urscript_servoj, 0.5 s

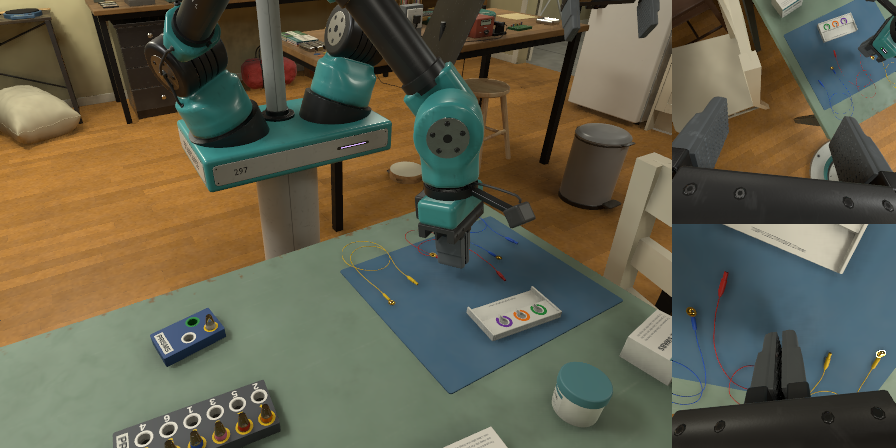R joints -21 55 96 -35 32 25, 682 -9 843, 14 7 -99, 42 -91 -1, 3. L joints 0 13 107 8 26 132, 609 307 1110, 56 -34 -76, -57 -82 -6, 94. Camera 1085 -400 1251, -75 38 -55, 46 89 -2
servoj([-0.3684, 0.9544, 1.6711, -0.6039, 0.5626, 0.4292]) # right
rq_move(247) # right
servoj([-0.0038, 0.2351, 1.8695, 0.1343, 0.4478, 2.3008]) # left
rq_move(0) # left

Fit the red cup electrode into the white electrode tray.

servoj([-0.3742, 0.9857, 1.5067, -0.3476, 0.6823, -0.4665]) # right
rq_move(255) # right
